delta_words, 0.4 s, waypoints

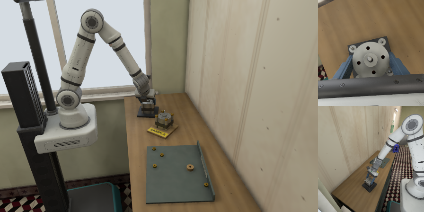R -71 660 1266, 13 85 51, 97 -1 -23, 73. Camera 735, 0 48 88, 100 1 0

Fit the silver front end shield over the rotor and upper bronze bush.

R down 14 tipaway 0 close 10
